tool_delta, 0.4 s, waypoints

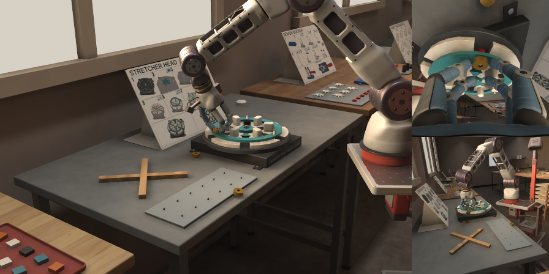R 40 488 1467, 34 90 26, -60 0 80, 31, tips 18 -24 146, 18 24 146, -18 16 144, -18 -16 144. Base. Camera 584, -1 34 94, 100 2 0

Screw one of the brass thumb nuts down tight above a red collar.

R491498485501518503499t500500501i500500500m500507503r500492502 B500500500
